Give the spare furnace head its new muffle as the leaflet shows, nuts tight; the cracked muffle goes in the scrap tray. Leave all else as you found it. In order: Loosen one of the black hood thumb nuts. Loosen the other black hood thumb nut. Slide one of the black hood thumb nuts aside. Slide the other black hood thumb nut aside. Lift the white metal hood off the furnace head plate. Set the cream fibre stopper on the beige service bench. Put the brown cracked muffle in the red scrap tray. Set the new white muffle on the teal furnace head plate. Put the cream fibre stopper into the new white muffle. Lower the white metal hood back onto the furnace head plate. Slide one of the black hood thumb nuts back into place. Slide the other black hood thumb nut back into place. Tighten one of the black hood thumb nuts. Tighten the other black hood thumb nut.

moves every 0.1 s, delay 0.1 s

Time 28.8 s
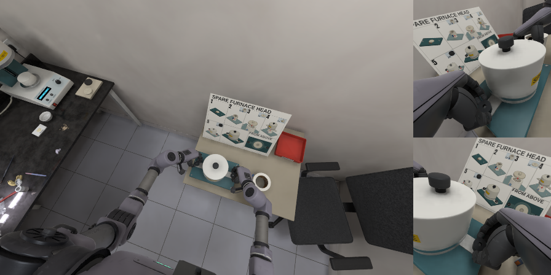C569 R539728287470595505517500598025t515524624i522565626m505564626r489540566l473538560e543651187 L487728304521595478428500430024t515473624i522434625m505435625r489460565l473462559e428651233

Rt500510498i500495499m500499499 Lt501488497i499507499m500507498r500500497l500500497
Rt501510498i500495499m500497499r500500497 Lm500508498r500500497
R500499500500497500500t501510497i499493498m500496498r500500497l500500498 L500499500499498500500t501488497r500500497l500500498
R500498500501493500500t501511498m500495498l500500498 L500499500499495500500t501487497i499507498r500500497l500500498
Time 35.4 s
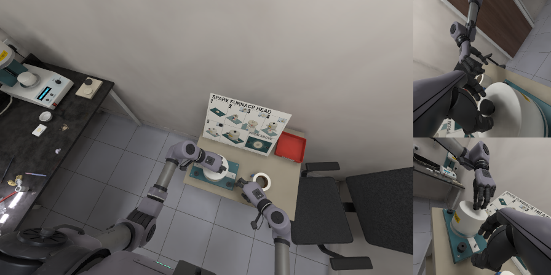C569 R543706266477596518458474587040t515519624i523574626m505574625r489540566l473537559e554645163 L513701295525595520415512551043t515482625i523424626m505424625r489460565l473462559e445651232

hold
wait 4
R500500501
hold
hold
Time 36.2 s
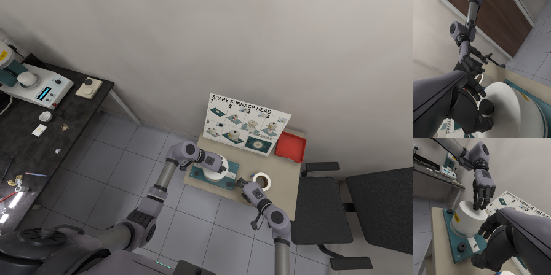C569 R544706266477596518458474587040t515519624i523574626m505574625r489540566l473537559e554645163 L513702295525595520415512551043t515482625i523424626m505424625r489460565l473462559e445651232

hold
Rt500497500i500503500m500503500 Lt500496500i500504500m500503500
Rt500493500i501506500m500507500 Lt500494500i499506500m500505500
Rt500492500i501507500m500508500 Lm500505500
Rm500505500 Lt500495500i499506500m500505500
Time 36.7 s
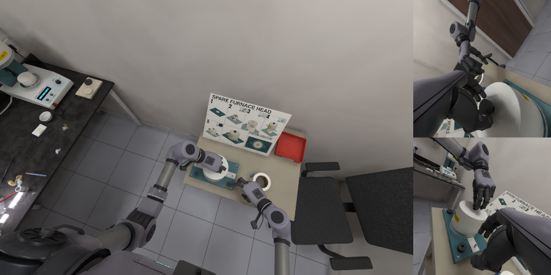C569 R544706266477596518458474587048t515515624i523578626m505579625r489540566l473537559e554645163 L513702295525595520415512551035t515478625i523428626m505428625r489460565l473462559e445651232

Lt500495500i499506500m500505500
Lt500495500i499506500m500505500
Lt500499500i500501500m500505500
Lm500505500
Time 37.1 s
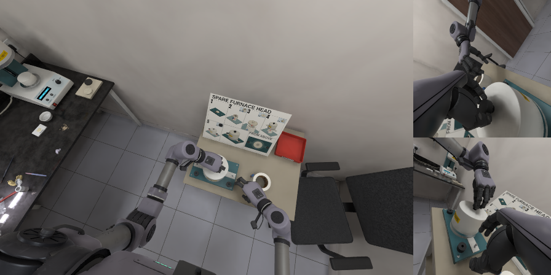C569 R544706266477596518458474587055t515511624i524582626m505582625r489540566l473537559e554645163 L513701295525595520415512551027t515475625i522433626m505433626r489460565l473462559e445651232

Lt502483495i499510497m500506497r500500499l500500499
Lt503468488i499518494m500512494r500500497l500500497
Lt503468488i499518494m500513494
L500500500r500500497
R500499500501499499500 L500495500r500500497l500500498
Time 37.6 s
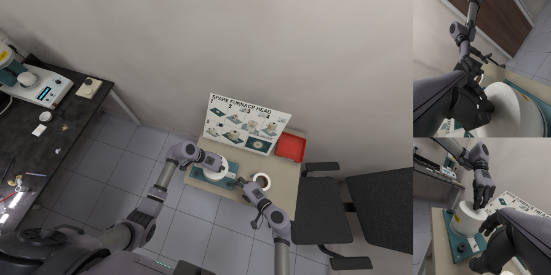C569 R543706266477596518458474587055t515511624i524582626m505582625r489540566l473537559e554645163 L513702295525595520415512551024t514473624i522434626m505434625r489460563l473462556e445651232

R501499499502497498500 L500487500l500500498
R501499499502496496500 L501477500t504469488i498519494m500514494r500500497l500500498
R502498500503494493500 L501467500t505465485i498521493m500516493r500499497l500499498
R502497499504492492500 L500459500t505461483i498523492m500518492l500499498
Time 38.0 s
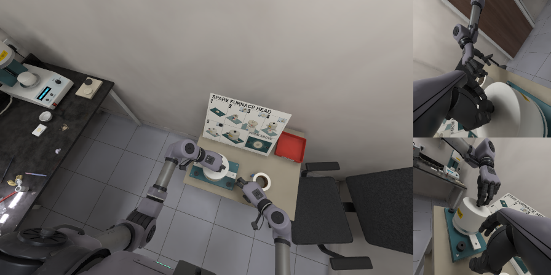C569 R544705266481596520453473584055t515511624i524582626m505582625r489540566l473537559e554645163 L513695294525595520415512551024t514473624i522434626m505434625r489460559l473462554e445651231

R503497499505492491500 L500453501t506460481i498524491m500519491r500499498l500499498
R502497500505492490500 L491456503r500499498l500499498
R501497503504491490500 L476465507m500518491
R497498508503491490500 L462479511
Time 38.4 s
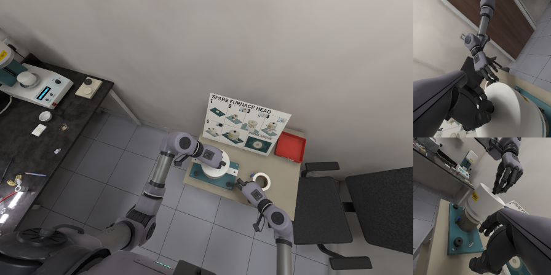C569 R546704266492597525439476575056t515511624i524582626m505582625r489540566l473537559e554645162 L510676295525595520415512551023t514472624i522434626m505435625r488459557l472461552e445651233

R494497515502492489500 L454491514r500498499l500499499
R490496523501493489500 L450498515
R485497531499494490500 L450500514
R482497535498495491500 L451500514
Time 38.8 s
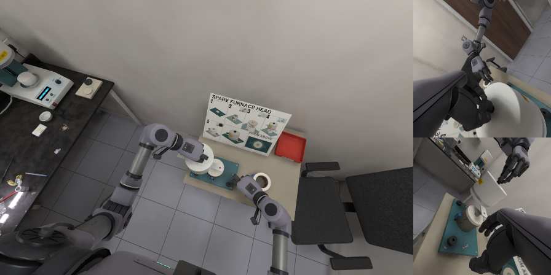C569 R543703272503596527428483567056t515511624i524582626m505582625r489540566l473537559e551647168 L492672300525595520415512551023t514472624i522434626m505435625r488457555l472460551e424649241

R482497535497496492500 L452499514
R485497531497496493500 L456499512
R488498523498497495500 L465499510
R494499514499498496500 L478500506
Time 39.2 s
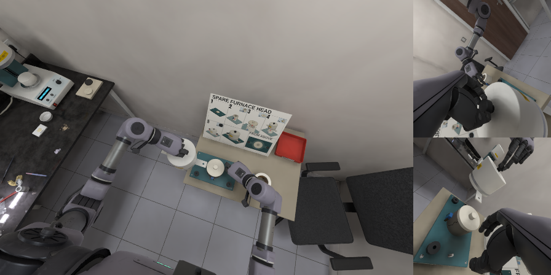C569 R536702288514596524422496562056t515511624i524582626m505582625r489540566l473537559e541651184 L469672306525595520415512551023t514472624i522434626m505435625r488457555l472460551e402641245

R497499507 L488500503
R499500503
R500500501500500500500 L499499500
hold
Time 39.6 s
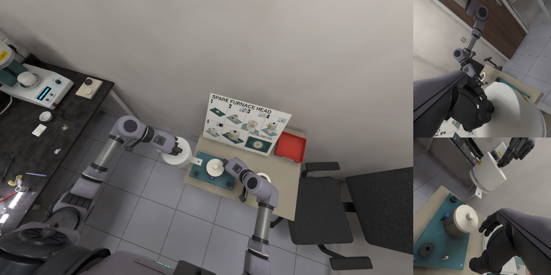C569 R534702291517596524421499561056t515511624i524582626m505582625r489540566l473537559e538651189 L464673308525595520415512551023t514472624i522434626m505435625r488457555l472460551e396638246

hold
hold
B500499504
B499495516
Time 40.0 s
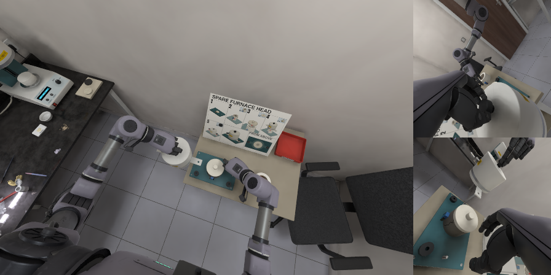C569 R535701291517596524421499561056t515511624i524582626m505582625r489540566l473537559e538651189 L464673308525595520415512551023t514472624i522434626m505435625r488457555l472460551e396638246

B499490532
B499486546
B499483558
B499481565
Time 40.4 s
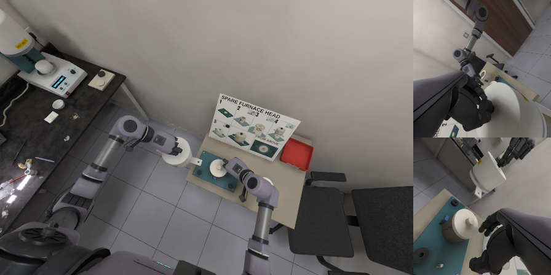C569 R535701291517596524421499561056t515511624i524582626m505582625r489540566l473537559e536651188 L464673308525595520415512551023t514472624i522434626m505435625r488457555l472460551e396638249

B499480567
B499481564
R500500500 B499484555
B499487544
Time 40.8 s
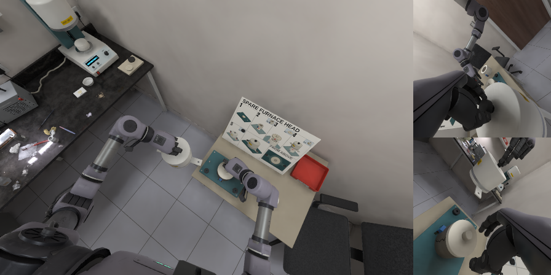C569 R535702291517596524421499561056t515511624i524582626m505582625r489540566l473537559e536651188 L464673308525595520415512551023t514472624i522434626m505435625r488457555l472460551e396638248

B500491530
B500497512
hold
hold
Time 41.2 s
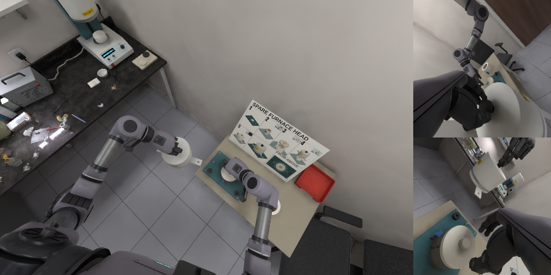C569 R534701291517596524421499561056t515511624i524582626m505582625r489540566l473537559e538651189 L464673308525595520415512551023t514472624i522434626m505435625r488457555l472460551e396638246

hold
hold
hold
R496507496t500503500i500499500m500499500
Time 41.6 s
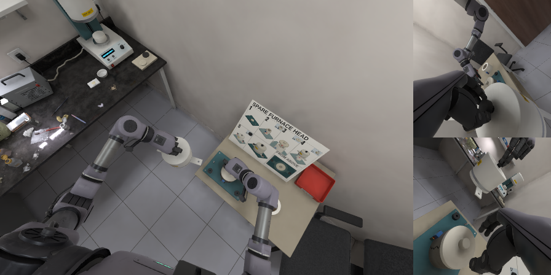C569 R534702291517596524421499561056t515511624i524582626m505582625r489540566l473537559e538651189 L464673308525595520415512551023t514472624i522434626m505435625r488457555l472460551e396638246

R493514492t500506500i500495500m500495500
R494520492t500506500
R498520496t500505500i500495500m500495500
R500515499t500504500i499494500m500495500
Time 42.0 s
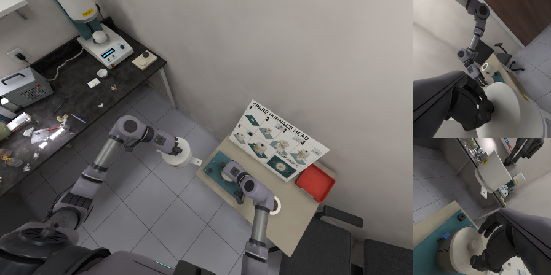C569 R532708288517596524421499561046t515516624i523577626m505578625r489540566l473537559e536651187 L464673308525595520415512551023t514472624i522434626m505435625r488457555l472460551e396638246

R500507500t500504500i499494500m500495500
Rt500504500i499493500m500495500
Rt500504500i499493500m500495500
Rt500504500i499493499m500495500
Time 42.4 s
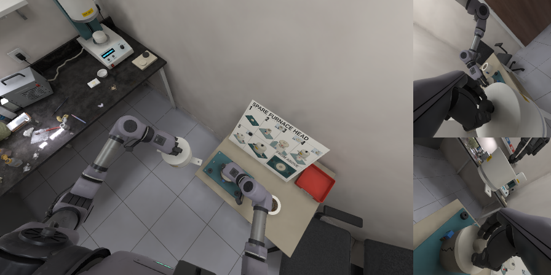C569 R532711288517596524421499561035t515521624i523570626m505572625r489540566l473537559e536651187 L464673308525595520415512551023t514472624i522434626m505435625r488457555l472460551e396638246

Rt500504500i499493499m500495500
Rt500505500i499494500m500495500
Rt500505500m500495500
Rt500505500i500495500m500495500
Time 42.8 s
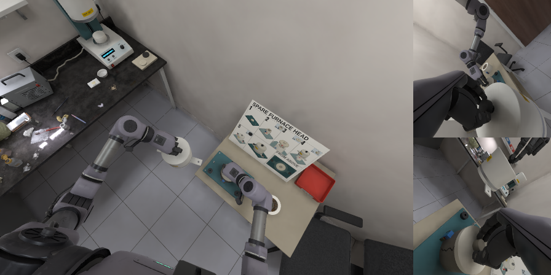C569 R532711288517596524421499561023t515526625i522562626m505566625r489540566l473537559e536651187 L464673308525595520415512551023t514472624i522434626m505435625r488457555l472460551e396638246

Rt500505500i500498500m500495500 Lt507460481
Rt500500499m500495500
Rt501506499i500496499m500498499
Rt501512496i499492497m500496497r500500498l500500498
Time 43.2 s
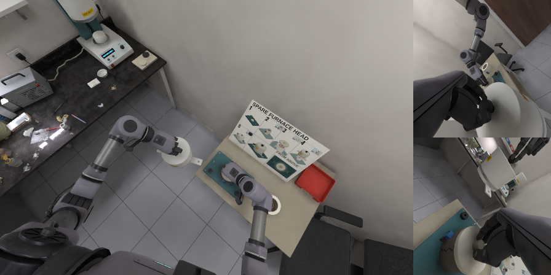C569 R532711288517596524421499561019t515528625i522561626m505562626r489540566l473537559e536651187 L464673308525595520415512551023t515472624i522434626m505435625r488457555l472460551e396638246

R500497500t501514496m500496497r500500497
R501488499t501514497i499492498m500494498l500500497
R506483494t501513497r500500497
R518488481500498500500m500494498r500500497l500500498
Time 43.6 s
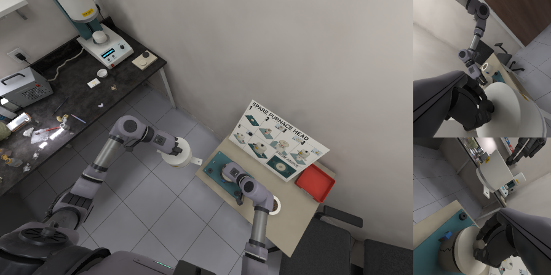C569 R533708287517596524421499561017t515529624i522560626m505562625r489540563l473538557e536651186 L464673308525595520415512551023t515472624i522434626m505435625r488457555l472460551e396638246

R528495470500496500500t502515496i499491497m500493497l500500498
R533500465500496500500t502517495r500500497l500500498
R535501464500497500500t502518494i499490496m500492496l500500498
R535502464500498500500r500501497l500501498
